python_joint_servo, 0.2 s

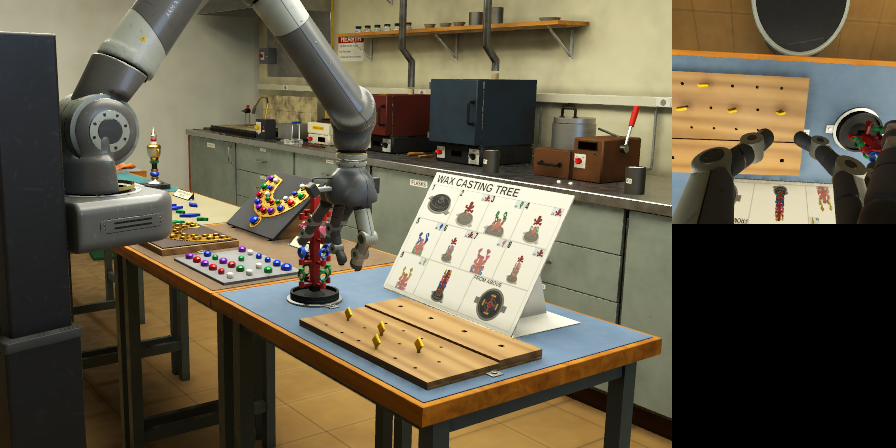R joints 6 29 -22 118 8 42 -129, 485 -191 129, -1 1 -100, 21 98 1, 26, tips 0 -26 176, 30 124 157, 0 23 178, -30 122 159. Torso joints 832. Base. Camera -616 -1223 480, 71 68 -19, 70 -72 1
arm.servo_j([0.105, 0.512, -0.376, 2.059, 0.132, 0.740, -2.253])
arm.gripper.move(0.026)
arm.move_thumb(0.000, -0.026, 0.176)
arm.move_index(0.030, 0.124, 0.157)
arm.move_middle(0.000, 0.023, 0.178)
arm.move_ring(-0.030, 0.122, 0.159)
torso.move(0.832)
base.move(0.000, 0.000, 0.000)

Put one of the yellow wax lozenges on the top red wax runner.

arm.servo_j([0.161, 0.597, -0.325, 2.071, 0.238, 0.621, -2.297])
arm.move_ring(-0.030, 0.126, 0.156)
